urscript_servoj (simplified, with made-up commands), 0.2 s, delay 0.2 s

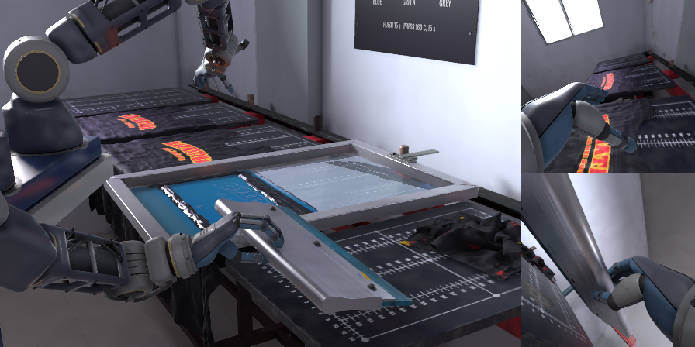R joints 64 97 43 128 -63 -75 -58, 673 -135 995, 90 16 -42, 39 16 91, 17, tips 13 24 104, 20 53 105, 3 55 105, -10 54 102. L joints 30 59 -46 93 125 -17 -18, 420 755 1091, 18 59 -79, 85 -49 -17, 81, tips 12 11 103, 18 -89 104, 3 -90 106, -11 -90 102. Torso joints 688. Camera 780 -988 1379, -13 95 -30, 99 13 -3
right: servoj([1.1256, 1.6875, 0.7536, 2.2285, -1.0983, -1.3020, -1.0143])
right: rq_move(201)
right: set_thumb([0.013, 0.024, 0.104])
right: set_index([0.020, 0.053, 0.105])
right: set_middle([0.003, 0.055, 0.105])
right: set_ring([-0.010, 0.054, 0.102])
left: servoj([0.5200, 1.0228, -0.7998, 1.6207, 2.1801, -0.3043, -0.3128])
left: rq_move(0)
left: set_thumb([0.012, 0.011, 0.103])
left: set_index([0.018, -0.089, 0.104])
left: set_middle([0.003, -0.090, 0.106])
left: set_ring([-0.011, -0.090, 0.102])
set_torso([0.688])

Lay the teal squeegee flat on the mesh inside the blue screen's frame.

right: servoj([1.1273, 1.6808, 0.7607, 2.2360, -1.0948, -1.3036, -1.0139])
right: rq_move(248)
right: set_thumb([0.018, 0.059, 0.085])
right: set_index([0.017, 0.034, 0.096])
right: set_middle([0.004, 0.044, 0.101])
right: set_ring([-0.010, 0.048, 0.100])
left: set_thumb([0.013, 0.011, 0.103])
left: set_index([0.018, -0.090, 0.104])
left: set_ring([-0.010, -0.090, 0.102])
